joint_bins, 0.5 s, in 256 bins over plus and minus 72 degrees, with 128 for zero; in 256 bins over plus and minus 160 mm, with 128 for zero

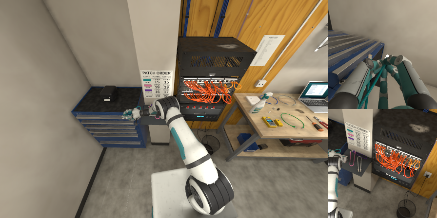R joints -17 68 76 105 63 -101, 689 423 1067, 18 95 -24, 70 4 71, 8, tips 0 -8 146, 16 -3 146, 8 12 146, -4 13 143, -10 -3 143. Torso joints 866. Base. Camera 16 179 1813, 68 -10 -72, -15 -99 0

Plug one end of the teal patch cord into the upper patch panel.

128 127 129 128 128 127 0 128 128 128 128 128 128 128 128 128 128 128 128 128 128 128 128 130 127 128
